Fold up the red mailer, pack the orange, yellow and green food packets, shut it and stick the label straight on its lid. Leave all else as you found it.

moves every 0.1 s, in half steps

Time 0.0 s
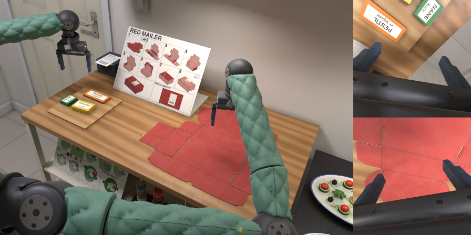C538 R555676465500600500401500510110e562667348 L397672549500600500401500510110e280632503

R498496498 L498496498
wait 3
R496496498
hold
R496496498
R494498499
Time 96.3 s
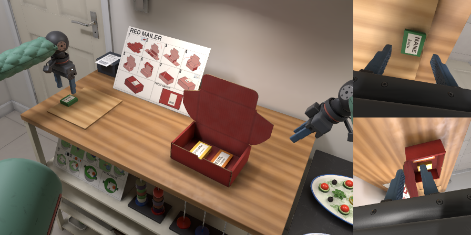C538 R595652425458587528445500417030e622636287 L389686531500600500416500554074e301652442

hold
L500532496500498500500
L500564496500496500500
L500572496e505512506
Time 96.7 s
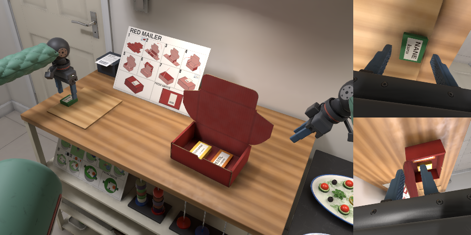C538 R595652425458587528445500417030e622636287 L389695531500600500415500552074e300654441

L502556496
L502526496
hold
L500496498
L500496498500500500473
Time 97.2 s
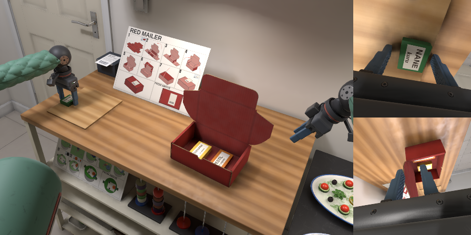C538 R595652425458587528445500417030e622635286 L389701531500600500415500552074e300655441

hold
hold
hold
hold
hold
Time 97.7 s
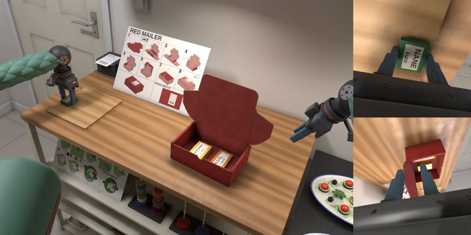C538 R595652425458587528445500417030e622635287 L389701531500600500415500552049e300655441

L500460498
L502420498
L509382493502500500500
L523372485e530462519
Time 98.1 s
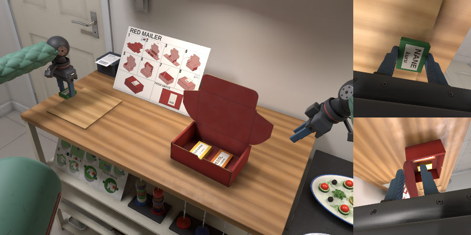C538 R595652425458587528445500417030e622635286 L389688531500600500415500552049e301653442

L561394465
L597436445
L619472433
L623492430500502500500e561484540
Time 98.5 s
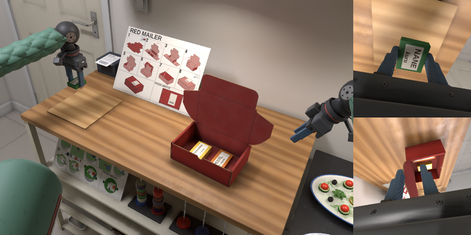C538 R596652425458587528445500417030e622636287 L406673521500600501415500552049e308647446

L631498425e567480541
L629498426e571480541
L630498423500502500500e581482543
L627498426e587482543
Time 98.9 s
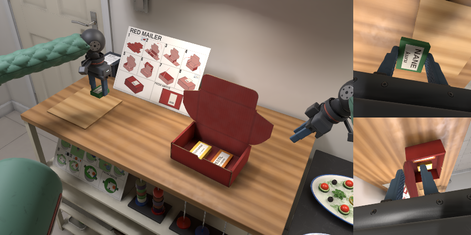C538 R595652425458587528445500417030e622636287 L433673507500600501415499553049e321643454

L629500426e593480542
L629500428
L625498428498502498500
L625498428e611486536
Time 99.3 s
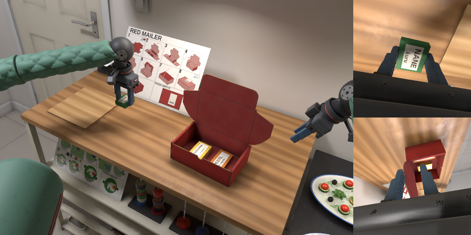C538 R596652425458587528445500417030e622636287 L460674492500600500416500554049e339639461

L629500426500502498500e620482533
L627500428e618482527
L625500428500502500500e625488525
L627498428e631490520
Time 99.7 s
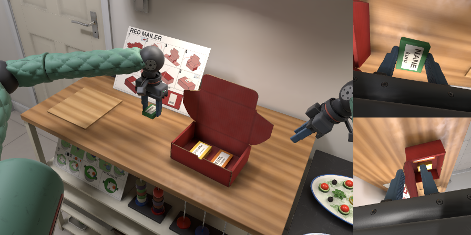C538 R596652425458587528445500417030e622636286 L487674477500600500416500555049e362634467

L625500428e634492514
L623500428e631490506
L623498430e633492500
L625498428e638492493
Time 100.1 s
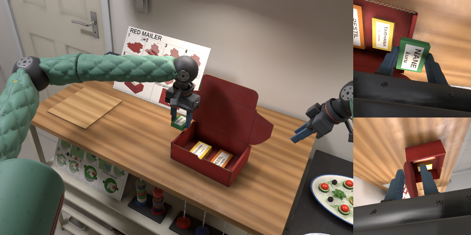C538 R596652425458586528445500417030e622636286 L514674462499600500417499555049e389631468

L621500430500502498500e635496487
L619500431e633498481
L602504441
L583510451
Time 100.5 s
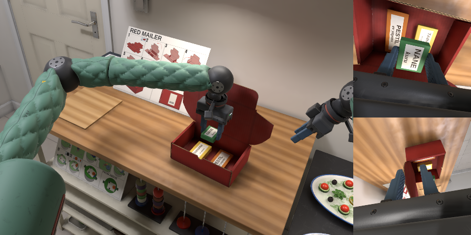C538 R596652424458586528445500417030e622635287 L539675449499600500417499556049e413628465

L557520466
L530524481
L509516493
hold
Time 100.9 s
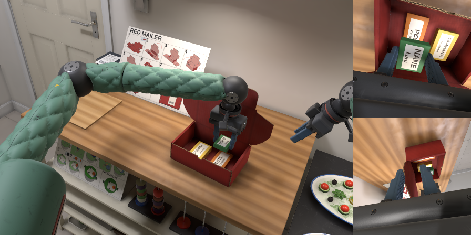C538 R596652425458586528445500417030e622635287 L547680444500600500417500556049e422631463

hold
hold
hold
L496498500
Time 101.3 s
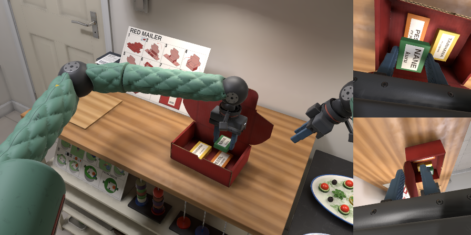C538 R596652424458586528445500417030e622635286 L548680444500600500417500556049e422631463

L494498503
L492498503
hold
hold
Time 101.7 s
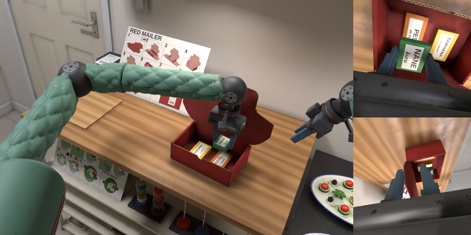C538 R596652425458586528445500417030e622635287 L547680445500600500417500556049e422631463

hold
L498524498
L498552500e509532505
L496570500e513536505
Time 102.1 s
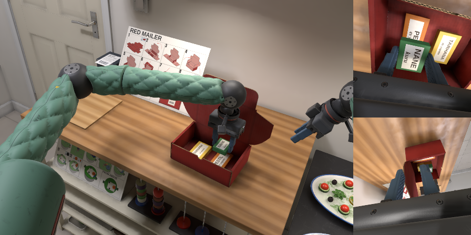C538 R596652424458586528445500417030e622635287 L547686444500600500417500556049e422634464

L496568500
L498556498
L498538498
L498518498
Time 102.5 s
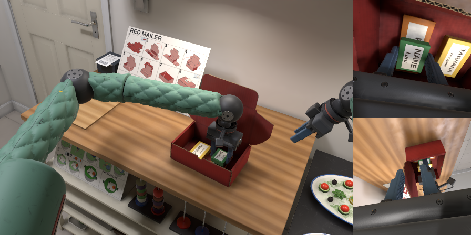C538 R596652425458586528445500417030e622635287 L547698445500600500417500556049e422639465

L498504498500500500512
L498496498
hold
hold
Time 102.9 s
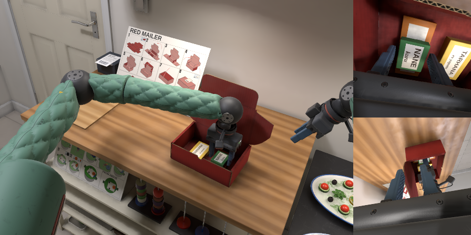C538 R596652424458586528445500417030e622635287 L547699444500600500417500556061e422640465

hold
hold
L498458500
L494418501500502498500e503470494
L483378508501512494500e487452493
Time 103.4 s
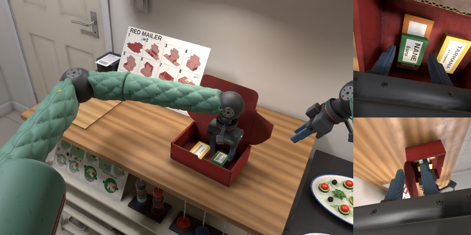C538 R596652425458586528445500417030e622635287 L547691445500600500417500556061e421636465

L464370520503526490469e462458500
L434388541504552479500e415488515
L404414563503576472500e372520528
L385438575504588467500e352550530
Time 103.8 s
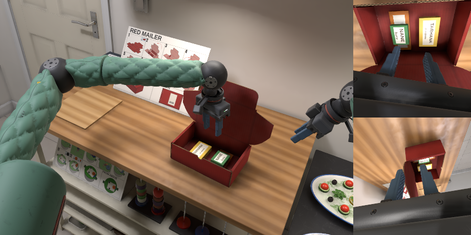C538 R596652424458586528445500417030e622635287 L534669452514599500442508581034e402631467

L383446575504588467500e357560522
L387450573504588467500e366560511
R500496498 L395450572505586469500e388562504
R492490517 L415444586504586467500e424558502
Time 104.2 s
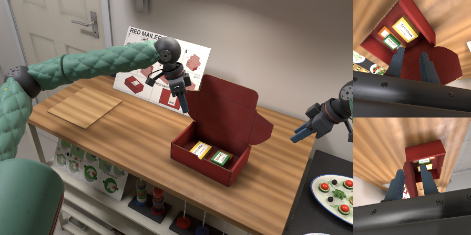C538 R596652424458586528444500417030e622636286 L512658468533594488503511599030e372642470

R480482540498500500500 L440444597505584469500e474554505
R472486559498502502500 L475452601503568475500e523544508
R471490564498502502500 L510464595504548481500e561526509
R473500551498502500500 L531486563503528490500e569512509
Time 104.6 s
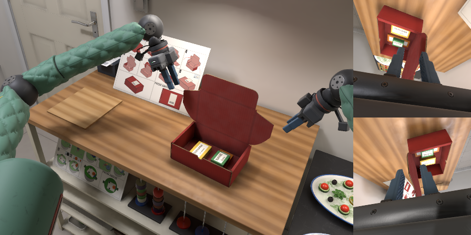C538 R591650435457586527444498417030e620633297 L505649488541587472551504586030e371650471

R477506531498502500500 L533510527e549512505
R485506512 L520518502
hold
hold
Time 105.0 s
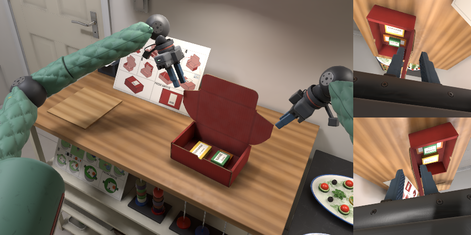C538 R588652440457587526443497418030e619632302 L510651492540587470555503583030e376651471

hold
hold
hold
hold
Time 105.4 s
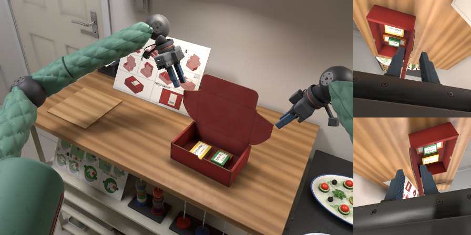C538 R588652440457587526443497418030e619632302 L510651492540587471555503584030e376651471

R496496498 L500498498
hold
R496496500
L498496498
hold
R494504501 L500504496
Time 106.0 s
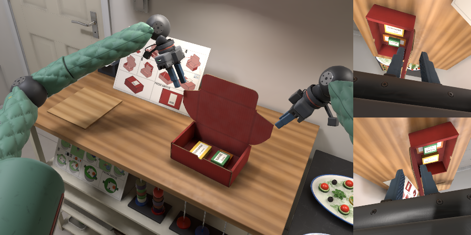C538 R588652440457587526443497418030e619632302 L510651492540587471555503584030e377651471

R485524506502500500500 L509524489
R475542513502498498500 L518542482502500498500
R473548515e499520524 L522550481
R475540513e497514526 L518540484
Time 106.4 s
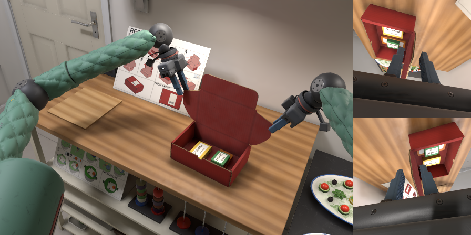C538 R584659443458587527444498417030e619635304 L514659489541587471555501584030e377655472

R485522506e498510516 L509522489
R490508501500500500470 L501508494500500500470
R496498498 L498500496
hold
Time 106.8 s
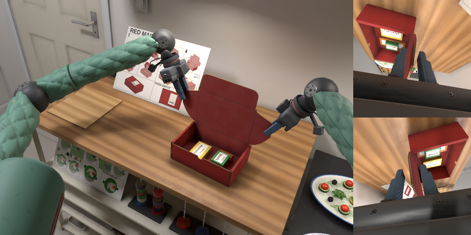C538 R582663443458587527444498417030e619636304 L515662488541587471555502584011e378657472

hold
hold
hold
hold
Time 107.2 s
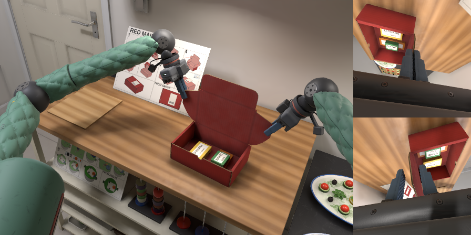C538 R582663444458587527444498417018e619636304 L515662488541587472555501584002e378657472

hold
hold
hold
R496496496500504500500 L498498496500496500500
R491496491502518500500 L495498490500482500500
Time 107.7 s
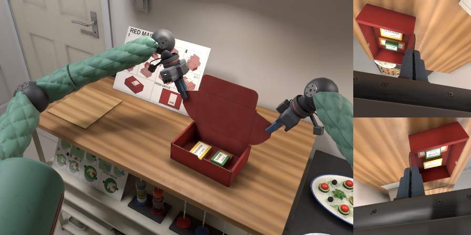C538 R582663443458587527443498418002e619636304 L515662488542587472554501584002e377657472

R484496486502536500500 L490498483502464498500e470496497
R475498477504558498500 L487498469504442498500
R467498473506574497500e503474449 L486500459506426495500
R461500476508578497500e498464460 L489500457506422495500
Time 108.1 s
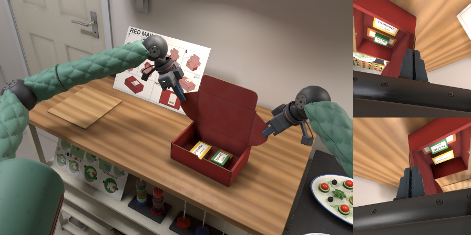C538 R578663439473586543417502445002e620632293 L513662483551586492519498598002e366654470

R460500482508576499500e492460483 L495502458504426496500
R462502486508572499500e490462499 L500502460503428494500
R461502492510572499500e486460516 L506504461503428492500e523492504
R459502494510570501500 L510504461503430492500e551530510
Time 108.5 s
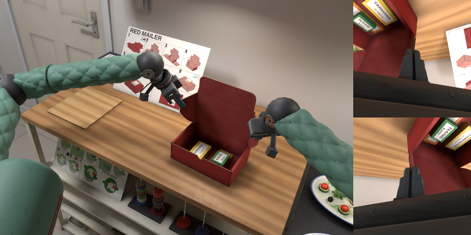C538 R571664436501583556400504496002e618623289 L513663475551583523465496594002e363649469

R460504498510572501500e488488556 L512504462503428490500e574552516
R460504502514572500500e488500574 L516506464505428487500e580536511
R462508504516568500500e484494576 L517508468506434485500e575512508
R470506501516550500500 L513506472506450485500
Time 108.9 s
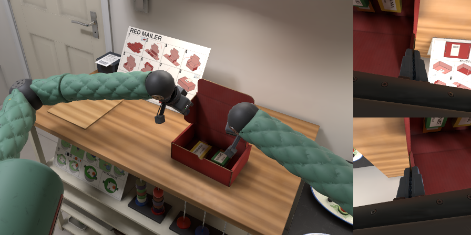C538 R563665436530577556411502546002e615619300 L516665468540577549423498564002e376654472

R475510497519530494500 L504510477512468485500
R478520486529514485500 L493522477526484479500
R479530476540504476500 L485532475537496474500
R481538474543500471500e513542505 L481538476543502471500e466548500
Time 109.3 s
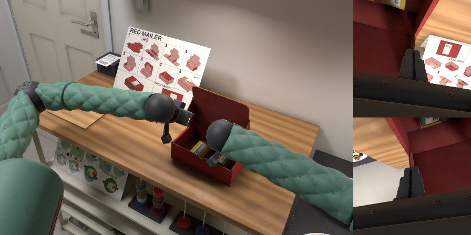C538 R559670434545561565419498558002e615622303 L515669463542562567415501552002e377658472

R486538479541498469500e511544511 L484540480543502473500e470550499
R490536483535494472500e509546511 L484536486540504478500e472546499
R495530487528494477500 L489530491532506484500
R495518490518494484500 L491518495523506491500
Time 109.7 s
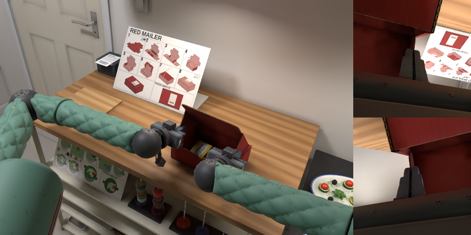C538 R557677430552533579417500555002e618630303 L512677460553533579417500556002e371666471

R495508494509498491500 L496508496511502495500
hold
R498498498 L498498498502500500500
hold
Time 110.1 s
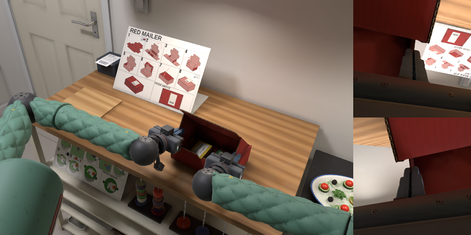C538 R557679430553527580416501555002e618632304 L512678460554527579418499557002e370668471

hold
hold
R498498498500500500510
hold
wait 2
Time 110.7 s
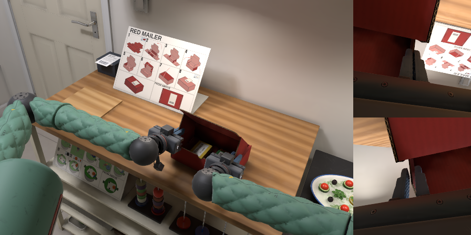C538 R557679430553527580416501555012e618632304 L512678460554527579418499557002e370668471

R493494491
R483488476
R484472460494492497500e501480468
R492452447481482492500
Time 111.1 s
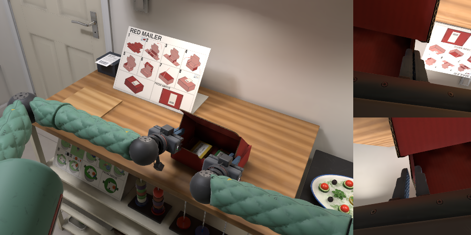C538 R555677425552528581415503553012e618630301 L512678460554527579418499557002e370668471

R510438447466470488500
R527432457454462485500
R537430470448456482500
R533430490448454482500e483446419
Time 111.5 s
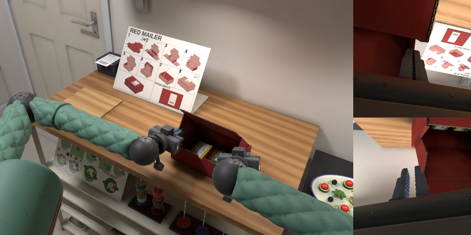C538 R559664416535548581407524526012e618621275 L512678459554528579418499557002e370668471

R531428507450454481500e477440458
R524428517450456481540
R515430531448456482540
R509428543445452480540
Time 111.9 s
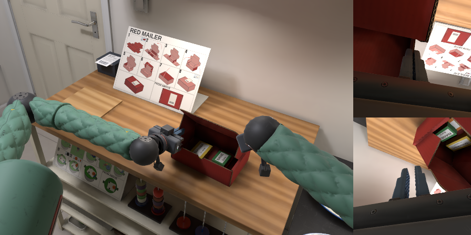C538 R566650420519571567409539484012e613608271 L512678460554528579418498557002e370668471

R486442556441448478540
R457462563437444477540
R431484568437444477540e438432668
R412500564441448478533e428444673
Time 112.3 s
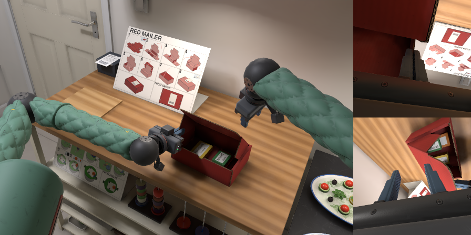C538 R559641432511592537431534436053e603593296 L512678460554527580418499557002e370668471

R409510552456460483500e432462648
R414516540477480490500e447482608
R435518517e470494562
R459524490e493504527
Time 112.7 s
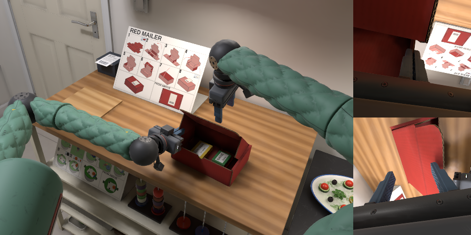C538 R542645441514597519446524419068e592586317 L512678460554527579418499557002e370668471

R479530476502500502500e509514507
R487538475e513518505
R490546481e511520509
R495554489e510524515
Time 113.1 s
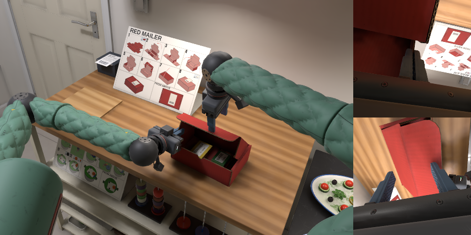C538 R538652437513597520446524419068e593587317 L512678460554526580418499557002e370668471

R500552498
R505550506
R509542509502500500497
R511538513
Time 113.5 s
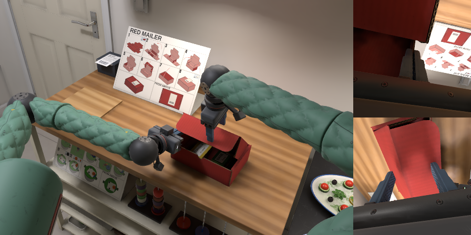C538 R539662438513597520446524419065e595592319 L512678460554527580418499557002e370668471

R514532515500500500496
R514526515e501516524
R511520513502500498495
R509516511
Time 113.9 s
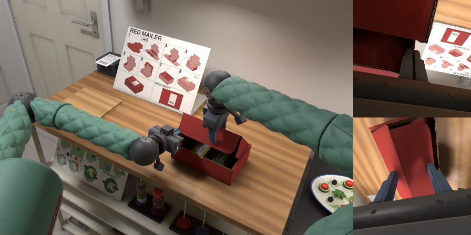C538 R541667441513597520446524419057e595593321 L512678460554527580417498556002e370668471

R507512509502502500497
R507508505
hold
R502504500500500500500
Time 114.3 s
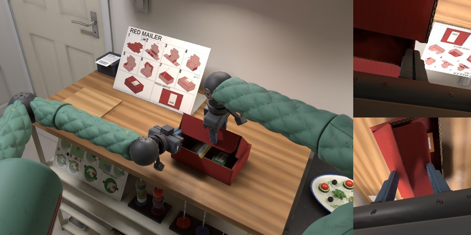C538 R542668443513597520446524419054e595594322 L512678460554527580417498556002e370668471

hold
L500496496500502500510
R502502500500500500503
hold
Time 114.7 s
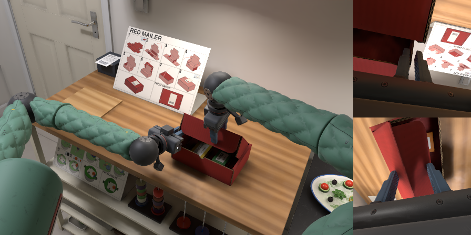C538 R542668443513597520446524419055e595594322 L512678460554527580417498556012e370668471

hold
R502502500502500500497 L497494494
R504506502504498500500 L487490477
R506510501506496497495 L476484462e498496498
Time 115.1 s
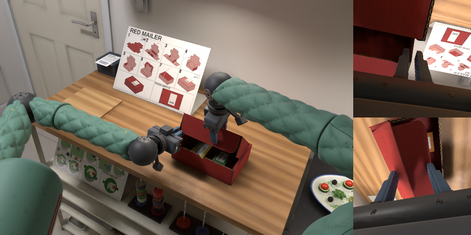C538 R542669443513597521447525419055e596595322 L511677458554527579418498557012e370668471

R504514498510498495500 L471482457e498494498
R499516494513500491500 L466482463e488494497
R495524489519500488500 L447484492e451498491
R495524487519500488500e504514498 L432478522e412494485
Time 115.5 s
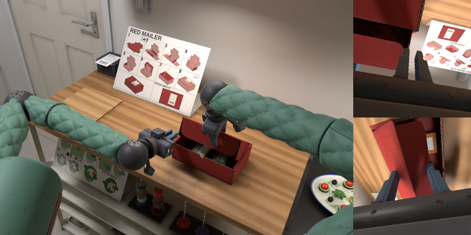C538 R542672442519594530450535421053e596594320 L503674452554527580418498557012e365666471

R493528487517500490500e504506498 L431482530e406498482
R495522490513500493500 L446484524e430496482
R495522489510500495500 L473494511
R497518490 L494496503
